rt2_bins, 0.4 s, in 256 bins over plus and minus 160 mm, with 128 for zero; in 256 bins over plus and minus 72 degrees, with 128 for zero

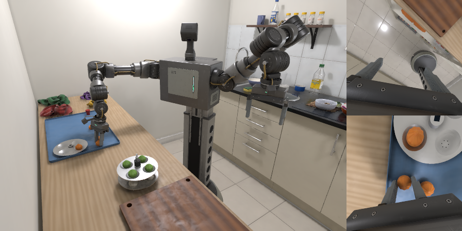R 564 -292 26, 20 -2 -98, -6 -100 0, 37. L 388 527 320, 0 0 -100, 0 -100 0, 110. Base. Camera 1187 655 643, -76 -52 -39, -57 82 0

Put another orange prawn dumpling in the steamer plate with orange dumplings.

0 129 128 142 128 128 128 179 128 128 128 128 128 128 0 128 128 128
